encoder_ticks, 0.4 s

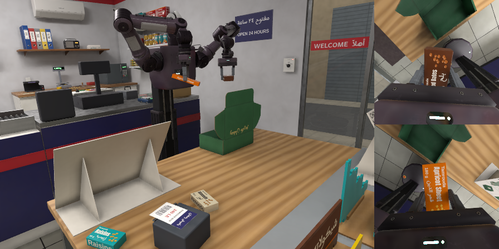R joints 152 42 -121 125 -77 43 126, 368 -168 398, 0 0 -100, 65 -76 0, 57. L joints 149 43 -122 128 -75 39 128, 365 172 372, 0 0 -100, -64 -77 0, 56. Torso joints 771. Base. Camera 1395 -1033 493, -74 62 -25, 65 76 -5
3776,2521,673,3472,1177,2542,3482,57,3745,2536,663,3502,1196,2497,3506,56,771,0,0,2048

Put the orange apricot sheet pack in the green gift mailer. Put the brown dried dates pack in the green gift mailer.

3729,2517,676,3478,1214,2477,3548,52,3719,2529,655,3489,1206,2474,3530,52,771,0,0,2048
